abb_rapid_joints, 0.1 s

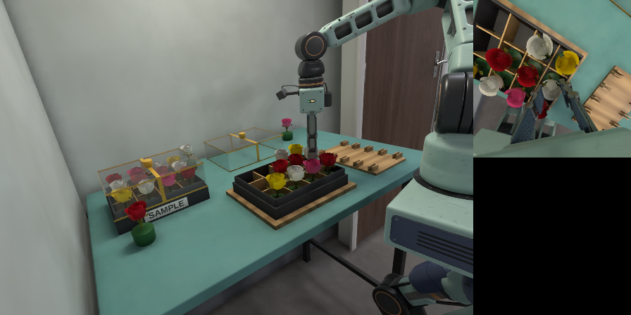R joints 75 52 97 130 -55 70 16, 366 -15 96, 0 1 -100, 58 -81 -1, 37. Torso joints 294. Base. Camera -42 590 371, 73 -58 -35, -66 -75 -12
MoveAbsJ [75.5,51.8,96.5,130.5,-55.4,70.0,15.5], vmax, fine, tool0;
g_MoveTo 36.8;
Set_torso [294.1];
Set_base [0.0,0.0,0.0];

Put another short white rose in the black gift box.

MoveAbsJ [74.8,51.9,95.1,131.2,-56.6,68.6,16.2], vmax, fine, tool0;
g_MoveTo 36.4;
